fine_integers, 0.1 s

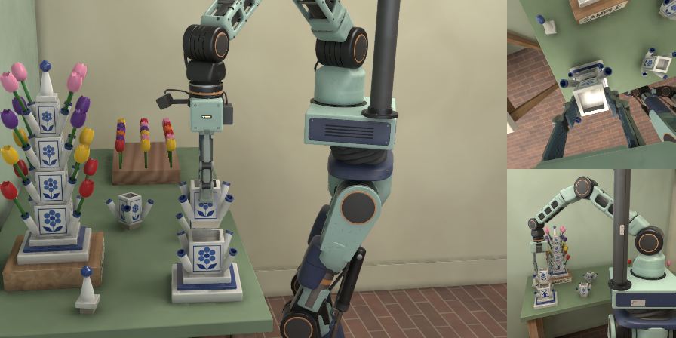R 247 557 217, 0 -1 -100, 29 -96 1, 57. Base. Camera -75 1792 643, 17 -94 -29, -98 -19 3
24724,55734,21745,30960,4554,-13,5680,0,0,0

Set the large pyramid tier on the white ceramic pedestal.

24553,56156,20658,31007,4659,114,4742,-1,-4,0
